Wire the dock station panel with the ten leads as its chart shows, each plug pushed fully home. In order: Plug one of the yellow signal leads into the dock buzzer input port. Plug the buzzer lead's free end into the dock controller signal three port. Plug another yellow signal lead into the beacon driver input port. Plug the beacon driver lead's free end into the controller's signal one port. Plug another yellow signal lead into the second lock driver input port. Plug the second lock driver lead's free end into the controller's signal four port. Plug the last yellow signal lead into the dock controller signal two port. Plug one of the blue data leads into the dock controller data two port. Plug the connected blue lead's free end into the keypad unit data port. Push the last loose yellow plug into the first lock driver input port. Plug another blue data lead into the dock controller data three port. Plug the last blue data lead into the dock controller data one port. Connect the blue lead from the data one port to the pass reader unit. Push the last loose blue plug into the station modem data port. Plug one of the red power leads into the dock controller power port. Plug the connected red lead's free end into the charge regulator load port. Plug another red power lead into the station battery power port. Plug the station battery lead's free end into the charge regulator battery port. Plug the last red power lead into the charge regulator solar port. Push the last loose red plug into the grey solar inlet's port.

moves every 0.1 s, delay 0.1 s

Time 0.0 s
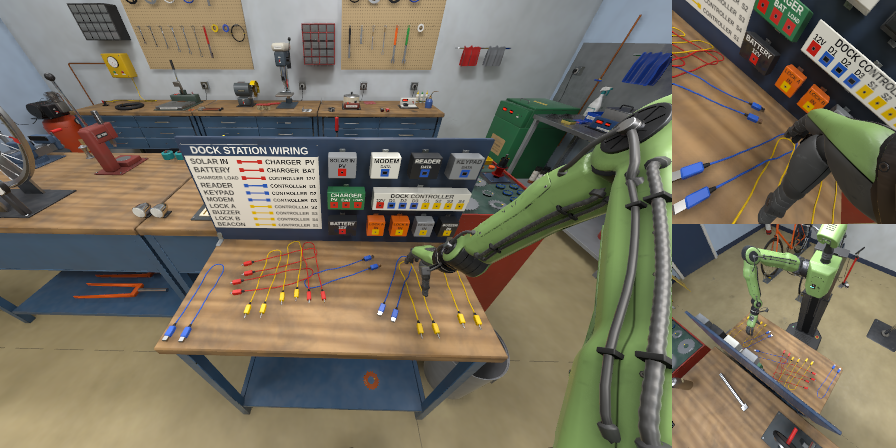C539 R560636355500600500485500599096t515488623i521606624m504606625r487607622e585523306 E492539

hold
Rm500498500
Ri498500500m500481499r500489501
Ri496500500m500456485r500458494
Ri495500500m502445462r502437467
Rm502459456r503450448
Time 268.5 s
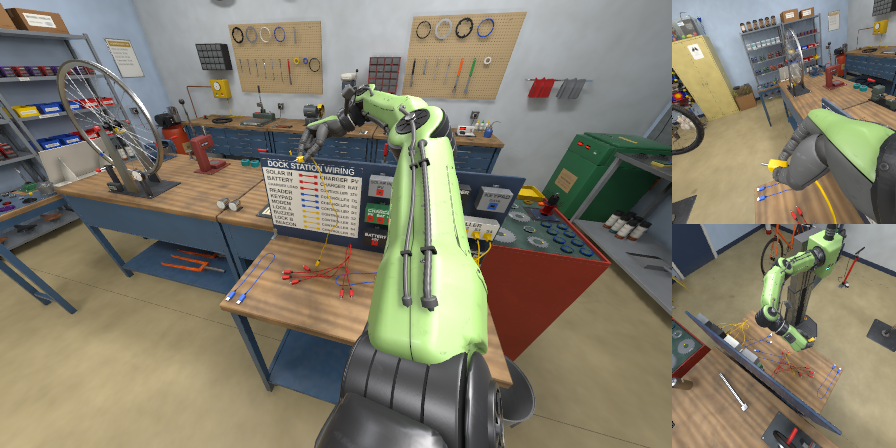C535 R478555406451569447428502569002t516535624i516559625m507545563r490544556e536528346 E440536

R504519474491489503500
R504517473492488503500
R504514472492487504500
R503510477493490504500
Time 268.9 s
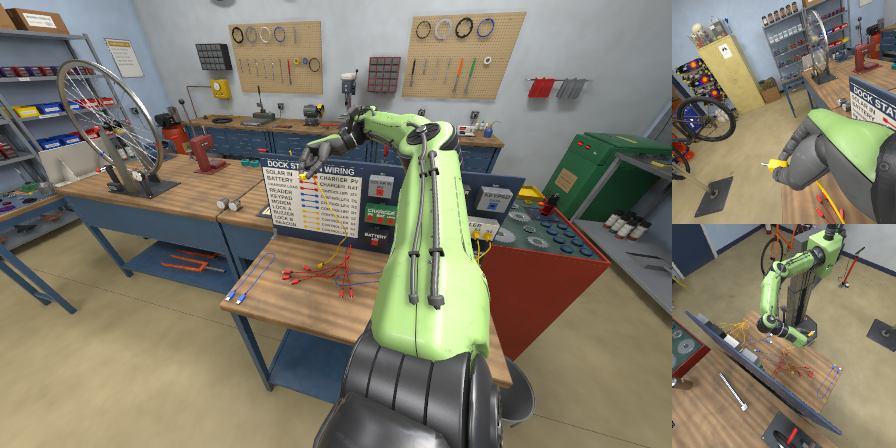C535 R480563394459559431417506555002t516535624i516559625m507545563r490544556e541533346 E440536

R502506484495493502500t500512496
R501503491498496501500
hold
hold
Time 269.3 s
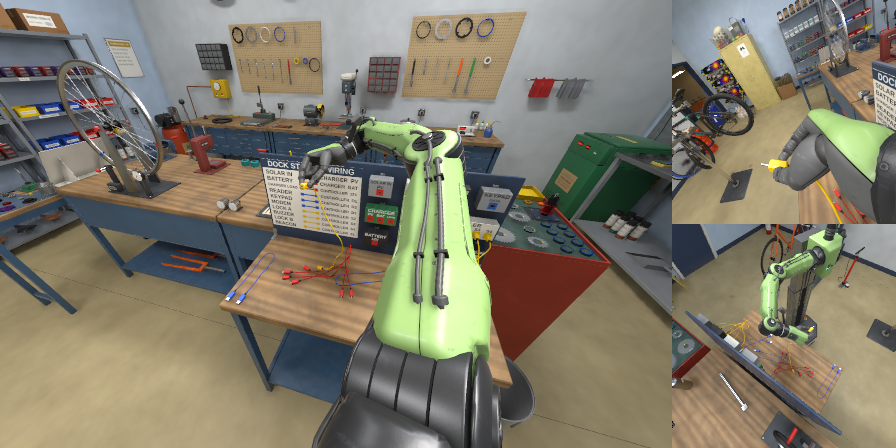C535 R481565388463553424412506547002t515535624i516559625m507545563r490544556e543537346 E440536

hold
hold
hold
R501499500
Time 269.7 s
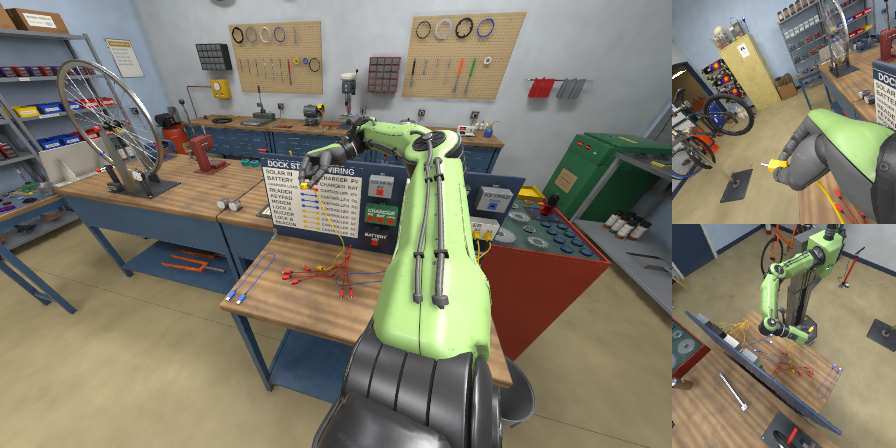C535 R481565388463553424412506547002t515535624i516559625m507545563r490544556e543537346 E440536

hold
hold
R500500500
hold
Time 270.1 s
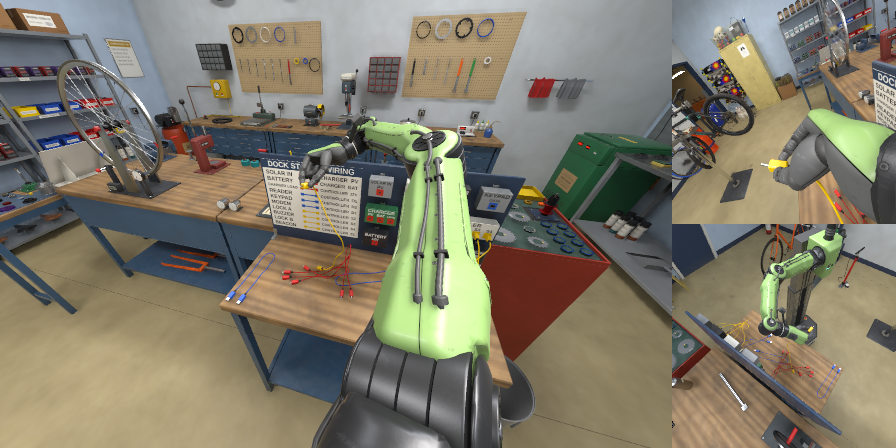C535 R481565388463553424412506547002t515535624i516559625m507545563r490544556e543537346 E440536

hold
R499493502501501500500t499514495i502487495
R498485505503502499500t500519493i503482493
R497475507505503498500
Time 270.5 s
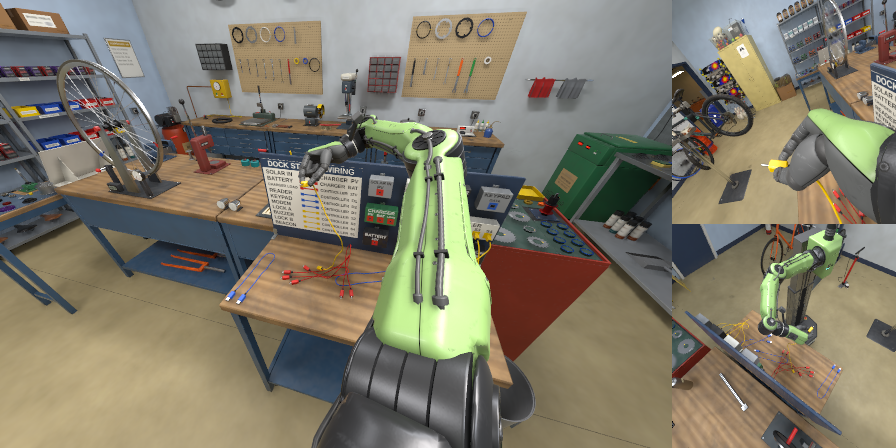C535 R481563389462554425412506548002t514535624i516559625m507545563r490544556e543536346 E440536

R497469507506504498500t502520492i503481492
R498466506506504499500t503520492
R499466505506503499500
R500465503506503498500
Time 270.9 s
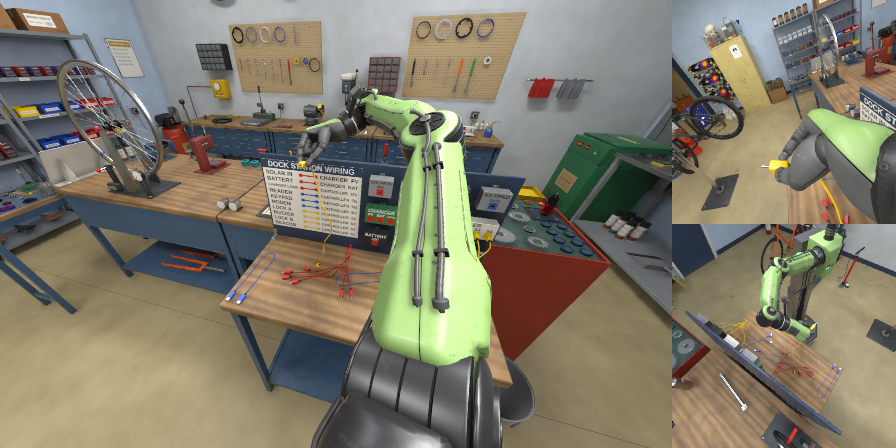C535 R480550392460562432415503553001t513536623i516559625m507545563r490544556e540529345 E440536

R500465501505502498500
R501465499505502499500
R501467498505502499500
R502474497504501499500
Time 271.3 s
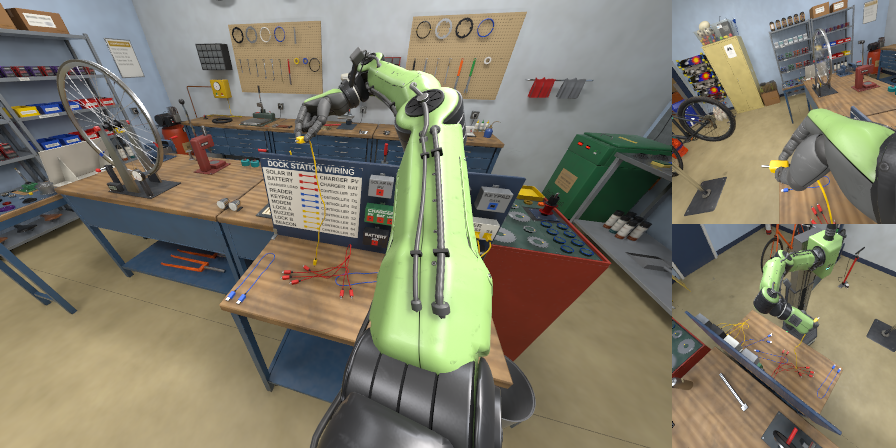C535 R480535393459568439417501556001t513536623i516559625m507545563r490544556e537521342 E440536

R501482497503500499500
R501491498
R500497500
hold
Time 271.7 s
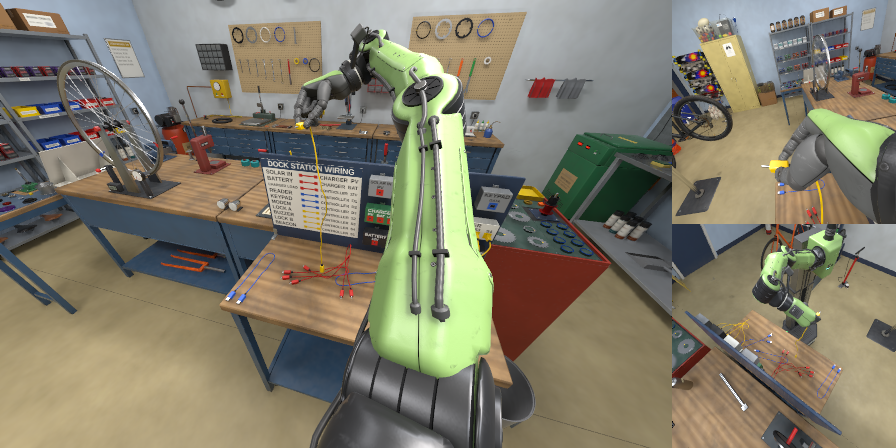C535 R481529393460571442418500557001t513536623i516559625m507545563r490544556e535517341 E440536

hold
Rt504520493
hold
R500500500500500500500
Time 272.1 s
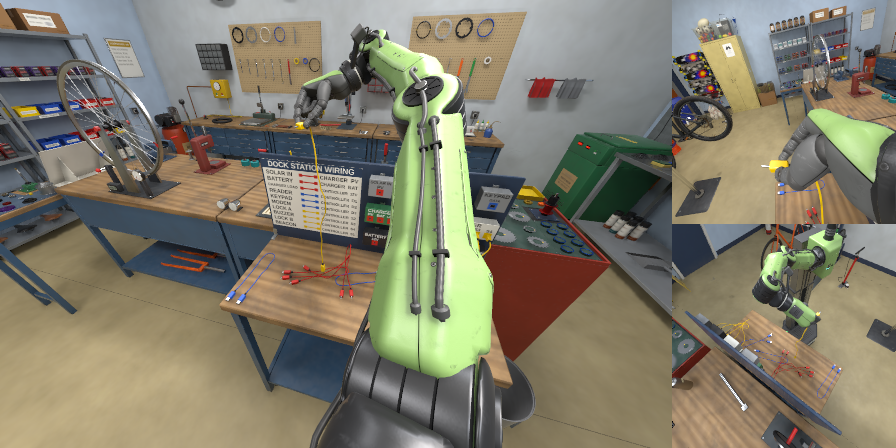C535 R481529393460571442418500557001t513536624i516559625m507545563r490544556e535517341 E440536

R500500500
hold
hold
hold
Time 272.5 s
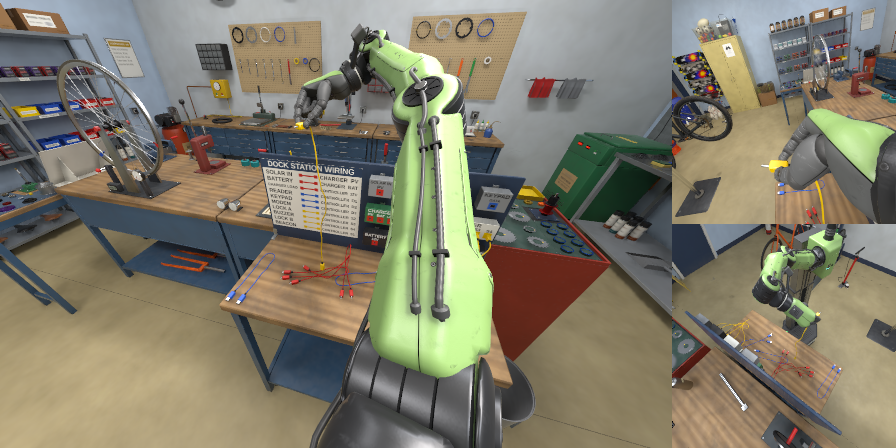C535 R481529393460571442418500557001t513536624i516559625m507545563r490544556e535517341 E440536

hold
hold
hold
hold
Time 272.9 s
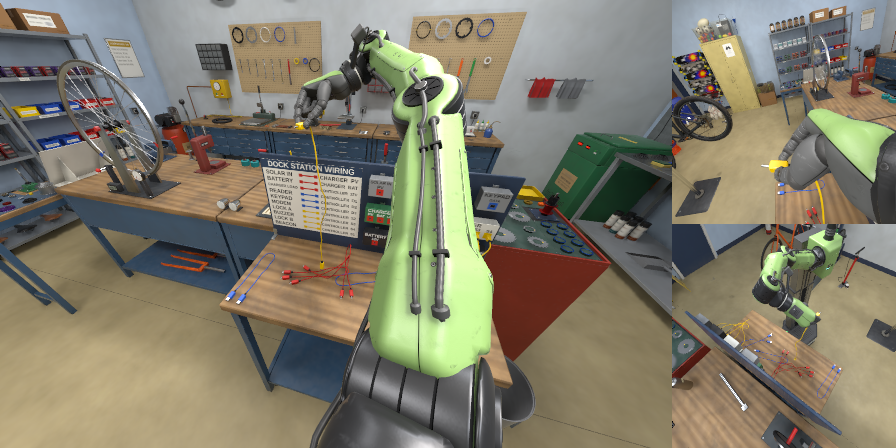C535 R481529393460571442418500557001t513536624i516559625m507545563r490544556e535517341 E440536

hold
hold
hold
hold
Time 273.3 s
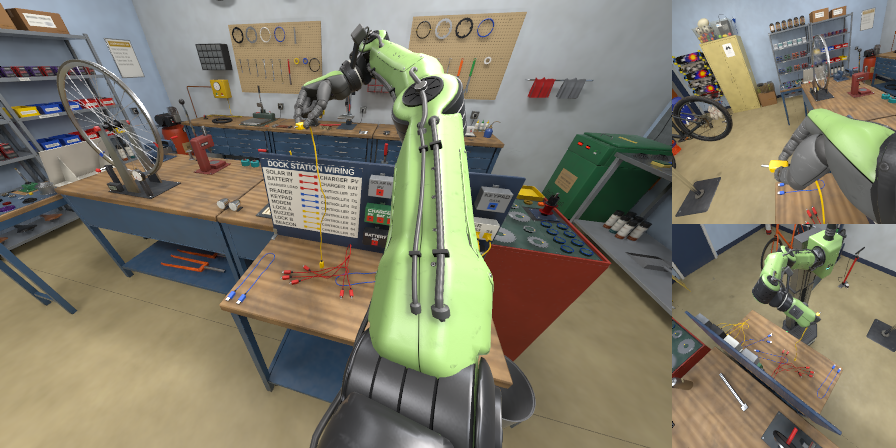C535 R481529393460571442418500557001t513536624i516559625m507545563r490544556e535517341 E440536

hold
Rt504520492i503482493
hold
hold
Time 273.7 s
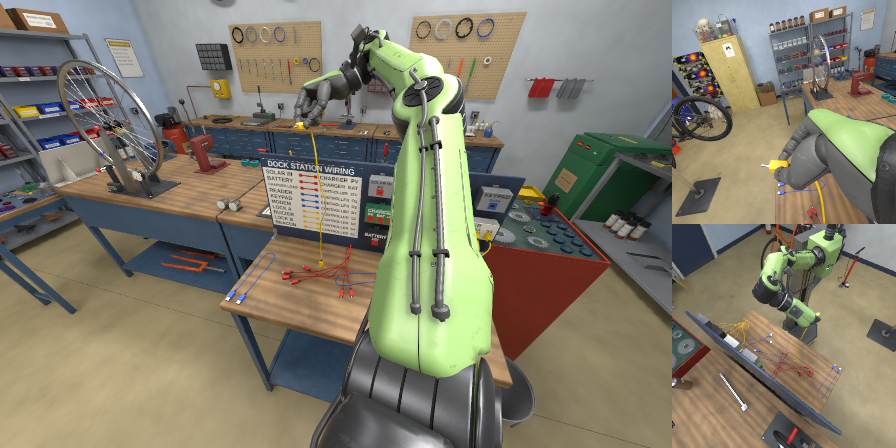C535 R481529393460571442418500557001t514536624i516559625m507545563r490544556e535517341 E440536

hold
hold
hold
hold
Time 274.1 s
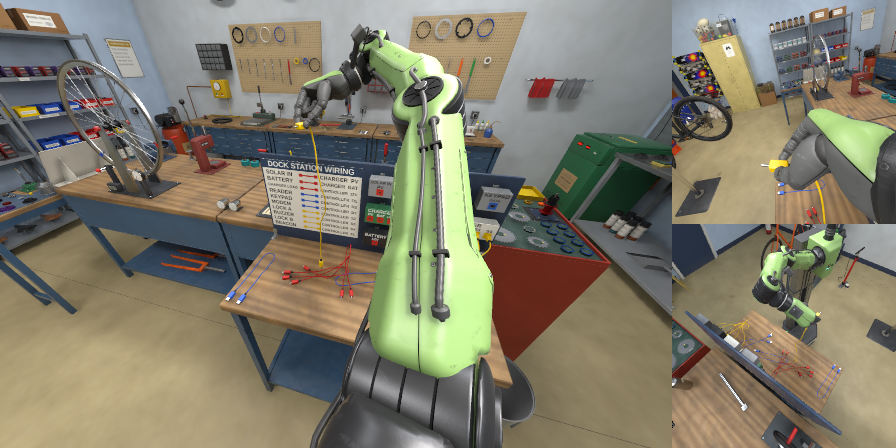C535 R481529393460571442418500557001t514536624i516559625m507545563r490544556e535517341 E440536

hold
hold
hold
R497500492500496499500
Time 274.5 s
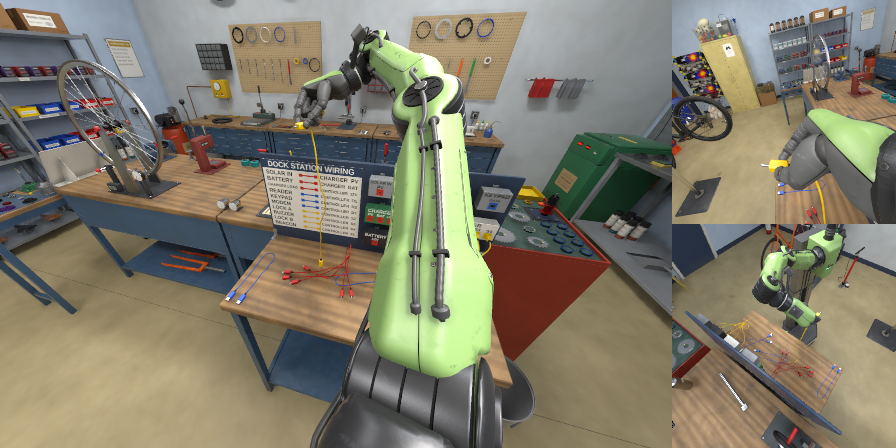C535 R481529393460571442418500557001t514536624i516559625m507545563r490544556e535517341 E440536

R493501483500491498500
R489502473500486498500
R486502465500483497500
R485501462500483497500
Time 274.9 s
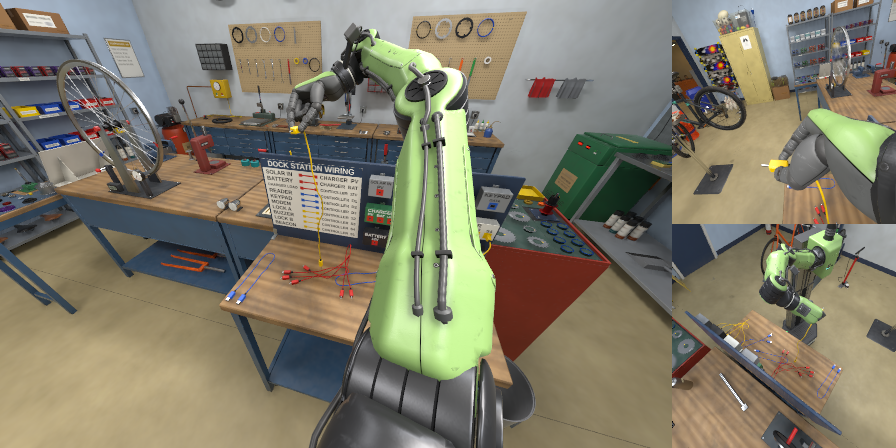C535 R478530384471571436410502543001t514536624i516559625m507545563r490544556e535516340 E440536

R486500463500484498500t505522491i504479491
R491500469500487498500t505526488i505475488
R495500479500491499500t506530486i506471486
R498501489t505529486
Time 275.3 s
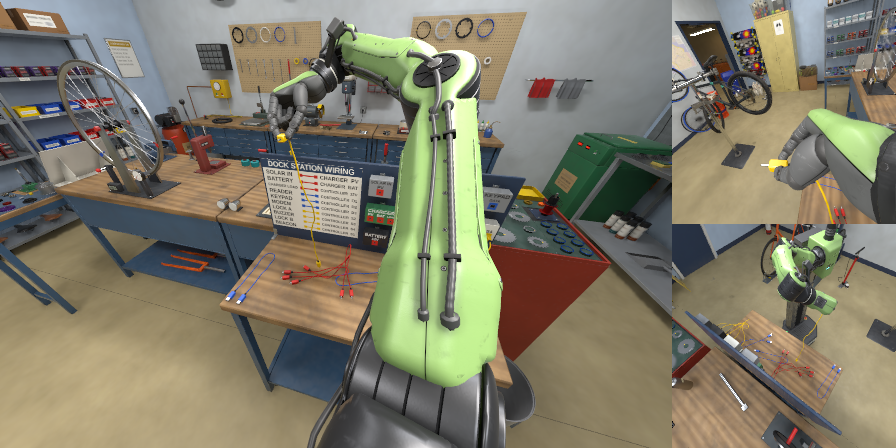C535 R473530369489572432403505522000t515536623i516559625m507545563r490544556e535511337 E440536

R500501497499499500500t504521491i504479491m500501499r500500499
Rt503519493i503481493
R500500500500500500500
hold
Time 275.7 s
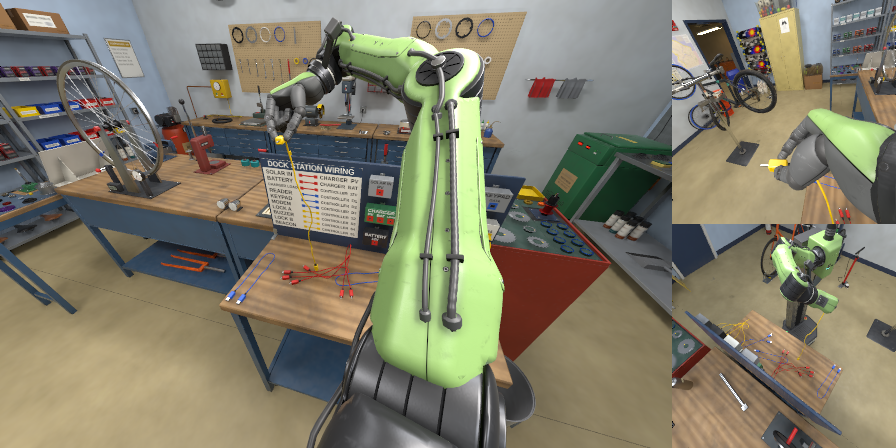C535 R473530368490572431402506520001t515536623i516559625m507546562r490544555e536511336 E440536

hold
hold
B498500491
B494500475
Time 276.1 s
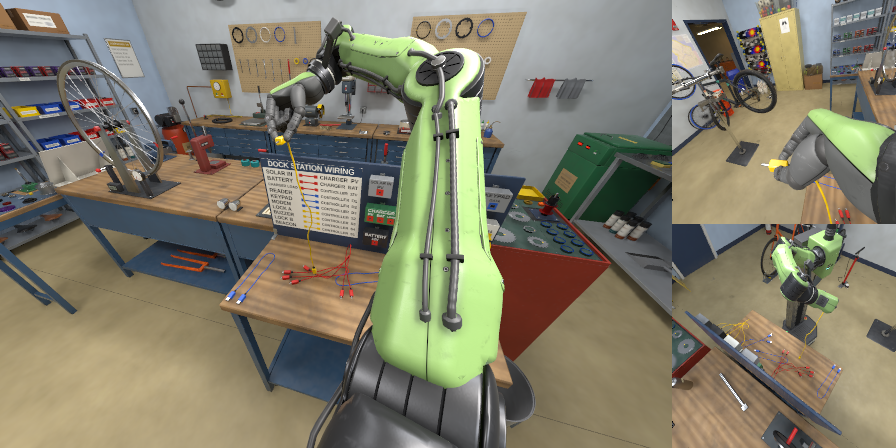C535 R473530368490572431402506520001t515536624i516559625m507546562r490544555e536511337 E440536

R502499500 B489500458
B486501444
R506498499 B484501436
B483501434
